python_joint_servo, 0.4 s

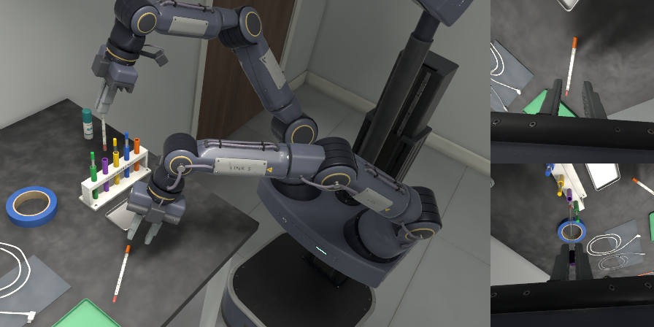R joints 27 24 38 53 -40 88 12, 556 -405 279, 34 -9 -94, 27 96 0, 7. L joints -41 70 -6 32 -19 72 89, 619 -176 102, 35 -9 -93, -68 66 -31, 28. Torso joints 356. Camera 1000 325 907, -61 -43 -67, -69 71 17
right.servo_j([0.474, 0.416, 0.656, 0.918, -0.705, 1.528, 0.205])
right.gripper.move(0.007)
left.servo_j([-0.722, 1.225, -0.108, 0.554, -0.332, 1.255, 1.549])
left.gripper.move(0.028)
torso.move(0.356)

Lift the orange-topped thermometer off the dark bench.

right.servo_j([0.509, 0.401, 0.651, 0.993, -0.686, 1.464, 0.216])
right.gripper.move(0.000)
left.servo_j([-0.729, 1.269, -0.136, 0.551, -0.371, 1.206, 1.527])
